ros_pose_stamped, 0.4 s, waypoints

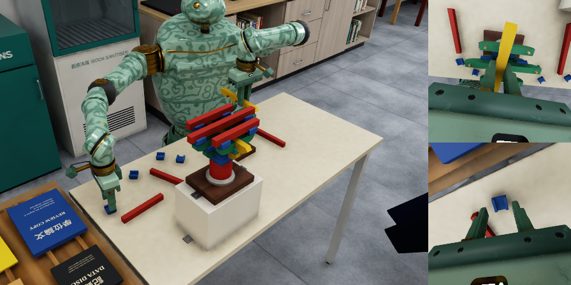R 641 -506 845, -1 0 -100, -99 -16 1, 45. L 518 -10 1025, 0 0 -100, 23 -97 0, 15. Base. Camera 1509 -569 1642, -74 34 -57, 40 92 3
right_pose: {position: {x: 0.6411, y: -0.5057, z: 0.8452}, orientation: {x: 0.763, y: -0.646, z: -0.004, w: 0.003}}
right_gripper: {position: 0.0449}
left_pose: {position: {x: 0.5185, y: -0.0102, z: 1.0255}, orientation: {x: 0.994, y: 0.113, z: 0.000, w: 0.001}}
left_gripper: {position: 0.0149}
base: {forward: 0.0000, left: 0.0000, turn_left: 0.000}

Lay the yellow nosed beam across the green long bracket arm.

right_pose: {position: {x: 0.6412, y: -0.5055, z: 0.8452}, orientation: {x: 0.763, y: -0.646, z: -0.004, w: 0.003}}
left_pose: {position: {x: 0.5180, y: -0.0265, z: 0.9961}, orientation: {x: 0.986, y: 0.165, z: 0.001, w: 0.004}}
left_gripper: {position: 0.0000}
base: {forward: -0.0001, left: 0.0001, turn_left: 0.000}
